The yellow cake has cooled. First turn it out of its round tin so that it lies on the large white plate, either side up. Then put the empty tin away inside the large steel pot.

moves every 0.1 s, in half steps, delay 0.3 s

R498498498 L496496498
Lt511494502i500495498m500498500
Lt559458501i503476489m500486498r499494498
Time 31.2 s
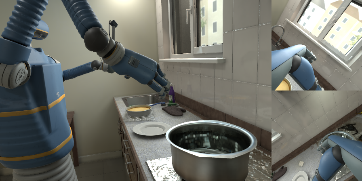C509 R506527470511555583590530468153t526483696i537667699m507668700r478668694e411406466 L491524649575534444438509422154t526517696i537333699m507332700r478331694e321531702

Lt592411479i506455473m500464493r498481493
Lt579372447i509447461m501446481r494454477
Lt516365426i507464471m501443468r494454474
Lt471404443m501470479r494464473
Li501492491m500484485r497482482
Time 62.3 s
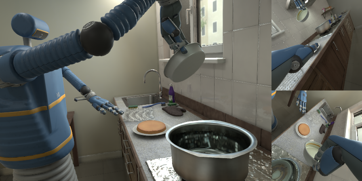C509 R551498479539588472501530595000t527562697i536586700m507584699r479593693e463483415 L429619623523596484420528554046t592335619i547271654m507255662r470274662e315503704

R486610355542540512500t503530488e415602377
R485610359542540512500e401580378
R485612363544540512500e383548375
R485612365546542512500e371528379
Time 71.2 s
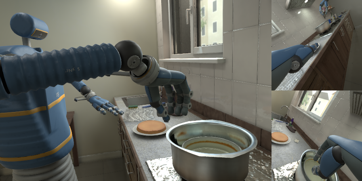C509 R524553427521595525568468566022t526551698i537599700m507599700r478600694e392508345 L429619623522596485420527554046t592335619i547271654m507255662r470274662e316503704

hold
R496498500
hold
hold
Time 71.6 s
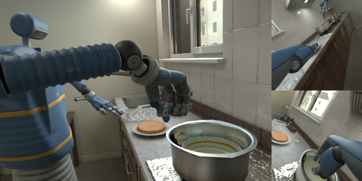C509 R524553427520595525568468566022t526551698i537599700m507599700r478600694e392508345 L428619623523596485420527554046t592335619i547271654m507255662r470274662e316503704

hold
hold
hold
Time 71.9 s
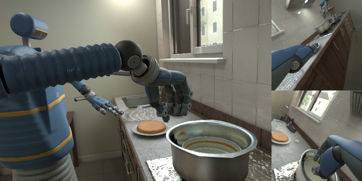C509 R523553427520595525568468566022t526551698i537599700m507599700r478600694e392508345 L428619623523596485420527554046t592335619i547271654m507255662r470274662e316503704

hold
hold
hold
hold
hold
R498496502
done
